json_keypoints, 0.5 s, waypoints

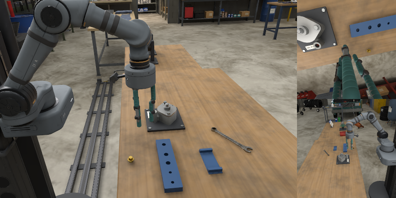R 463 -118 90, 1 0 -100, 52 -86 0, 46. Base. Camera 438 -808 525, 6 89 -46, 100 -8 -3
{"arm": {"points": [462.0, -117.9, 210.0, 446.2, -89.6, 89.8, 480.2, -145.9, 90.1]}, "base": [0.0, 0.0, 0.000]}

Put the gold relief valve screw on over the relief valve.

{"arm": {"points": [413.5, -221.3, 190.0, 382.1, -215.4, 69.8, 446.8, -227.3, 70.3]}, "base": [-0.1, 0.0, 0.000]}
